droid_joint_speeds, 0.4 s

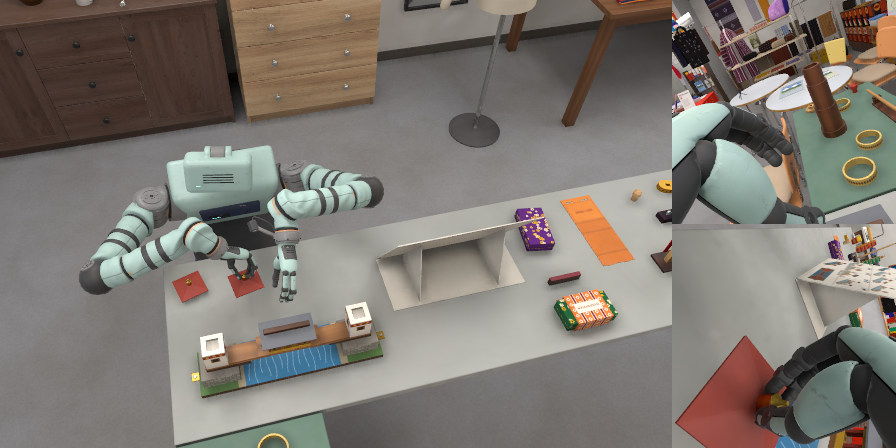R joints 115 58 -51 124 118 -82 19, 468 6 128, 33 3 -94, -9 100 0, 9, tips 13 28 105, 19 50 105, 4 49 103. L joints 138 67 -67 100 -137 94 -123, 649 87 292, 35 -35 -87, -93 -20 -30, 47, tips 12 -10 104, 18 -69 105, 3 -70 106. Torso joints 42. Base. Camera 1390 35 1445, -61 16 -78, 25 97 0

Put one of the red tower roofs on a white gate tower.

[0.21, 0.27, 0.14, -0.42, 0.42, -0.27, -0.24, 1.00, 0.000, 0.000, 0.000, 0.000, 0.000, 0.000, 0.000, 0.000, 0.000, 0.00, 0.00, 0.00, -0.01, 0.00, 0.00, -0.01, 0.41, 0.000, 0.000, 0.000, 0.000, 0.000, 0.000, 0.000, 0.000, 0.000, 0.000, 0.000, 0.000, 0.000]
